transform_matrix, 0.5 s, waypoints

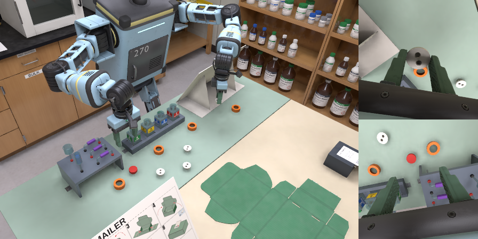R 505 -459 261, 0 0 -100, 0 -100 0, 65. L 509 89 165, 0 0 -100, 69 -72 0, 36. Base. Camera 1202 -889 1044, -53 54 -65, 70 71 2
right matrix: 1.000 0.002 -0.004 0.505 0.002 -1.000 -0.001 -0.459 -0.004 0.001 -1.000 0.261; gripper: 0.065
left matrix: 0.721 0.693 -0.001 0.509 0.693 -0.721 -0.005 0.089 -0.004 0.003 -1.000 0.165; gripper: 0.036
base: 0.000 0.000 0.000

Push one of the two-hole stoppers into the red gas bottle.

right matrix: 1.000 0.002 -0.003 0.505 0.002 -1.000 -0.001 -0.459 -0.003 0.001 -1.000 0.261
left matrix: 0.559 0.829 -0.004 0.426 0.829 -0.559 -0.005 0.017 -0.007 -0.001 -1.000 0.234; gripper: 0.000
